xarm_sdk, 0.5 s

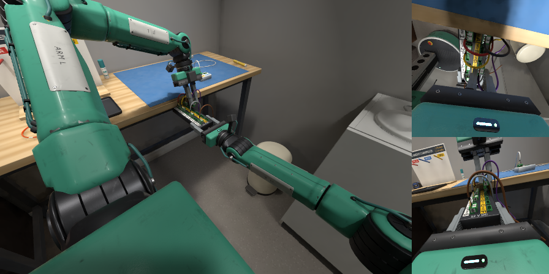R 440 497 812, -2 100 1, 100 2 0, 70. L 463 573 869, 0 -36 -93, 100 1 0, 14. Camera 108 69 1210, 48 57 -66, 77 -64 0
right.set_servo_cartesian([439.6, 497.4, 812.2, -19.9, -89.2, -69.2])
right.set_gripper_position(540)
left.set_servo_cartesian([462.6, 572.9, 868.5, -180.0, 21.4, 90.7])
left.set_gripper_position(107)

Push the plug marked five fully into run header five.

right.set_servo_cartesian([439.5, 497.1, 813.3, -10.1, -88.8, -79.0])
right.set_gripper_position(463)
left.set_servo_cartesian([462.3, 572.7, 868.5, -180.0, 21.4, 90.7])
left.set_gripper_position(0)
